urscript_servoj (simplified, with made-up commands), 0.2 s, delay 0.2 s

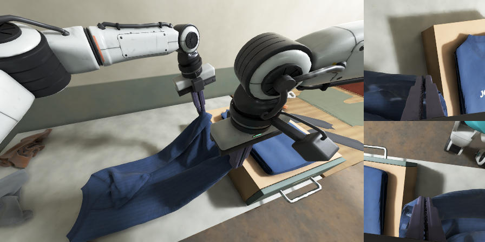R joints 125 33 -104 128 -66 88 -109, 317 -147 1069, 5 -18 -98, -28 94 -18, 3. L joints 107 3 -101 63 115 -73 74, 543 -78 1069, 8 -28 -96, 27 -92 29, 6. Torso joints 401. Base. Head 0 43. Camera 153 0 1375, 73 0 -68, 0 -100 0
right: servoj([2.1869, 0.5847, -1.8218, 2.2272, -1.1579, 1.5345, -1.8992])
right: rq_move(249)
left: servoj([1.8742, 0.0541, -1.7664, 1.1014, 2.0026, -1.2697, 1.2866])
left: rq_move(243)
set_torso([0.401])
set_base([0.000, 0.000, 0.0000])
set_head([-0.0008, 0.7520])

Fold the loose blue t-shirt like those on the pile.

right: servoj([2.2501, 0.5694, -1.7626, 2.1624, -1.0700, 1.6480, -1.9359])
right: rq_move(255)
left: servoj([1.9049, 0.0969, -1.6958, 1.1173, 2.0202, -1.2744, 1.2844])
left: rq_move(253)
set_base([0.000, 0.000, -0.0003])
set_head([-0.0031, 0.7516])
